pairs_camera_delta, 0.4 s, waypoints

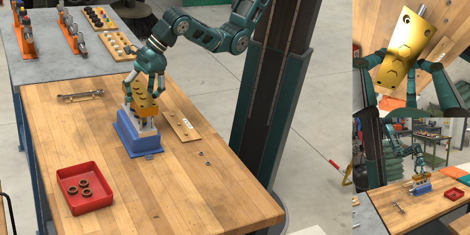R -83 -68 1266, -8 82 56, 92 -16 37, 34, tips 0 -63 152, 6 3 147, -6 3 147. Base. Camera 807, 9 -83 -55

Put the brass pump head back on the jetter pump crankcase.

position x=+1 y=-2 z=+1 rotation rx=-0.3 ry=-0.2 rz=+1.2 grip=-4 thumb thumb_x=+0 thumb_y=+51 thumb_z=-13 index index_x=-31 index_y=-18 index_z=-34 middle middle_x=+31 middle_y=-18 middle_z=-34
